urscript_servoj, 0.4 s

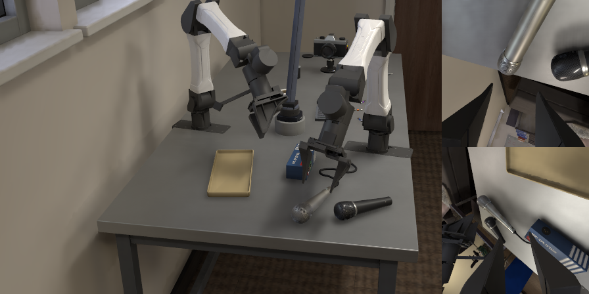R joints 58 1 113 23 94 -74, 335 32 985, 42 53 -74, -60 -45 -66, 40. L joints 4 14 101 28 84 11, 498 239 943, 59 -16 -79, -1 98 -20, 66. Camera 1715 580 1619, -82 -40 -41, -42 91 -5
servoj([1.0063, 0.0256, 1.9771, 0.3976, 1.6442, -1.2992]) # right
rq_move(119) # right
servoj([0.0777, 0.2410, 1.7648, 0.4914, 1.4609, 0.1912]) # left
rq_move(31) # left

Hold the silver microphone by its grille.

servoj([1.0575, 0.0978, 1.9589, 0.3188, 1.6888, -1.5534]) # right
servoj([0.0779, 0.3659, 1.6095, 0.5930, 1.3860, 0.1090]) # left
